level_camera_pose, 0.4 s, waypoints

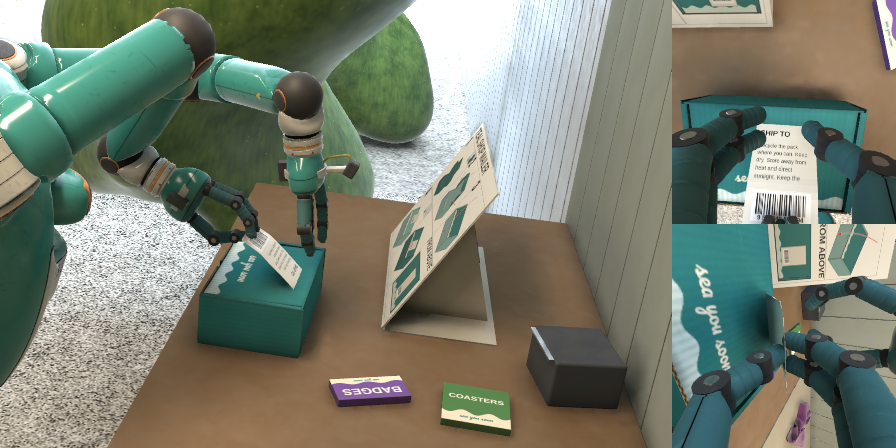R -83 572 1364, 89 43 -12, 43 -90 -6, 0, tips 0 -6 145, 12 7 146, -12 6 146. L 21 569 1350, 18 98 3, -14 5 -99, 30, tips 0 24 146, 12 -23 147, -12 -23 147. Base. Camera 728, 4 37 93, 99 -10 0
R479643591589543488543410494000t500500500i500500500m500500500 L505642588518598503486505401030t500500500i500500500m500500500 B500500500

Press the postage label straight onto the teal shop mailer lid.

R475651591589543488543410494000t500510495i500493497m500490495 L500649588524597502487505401030t500501500m500500499
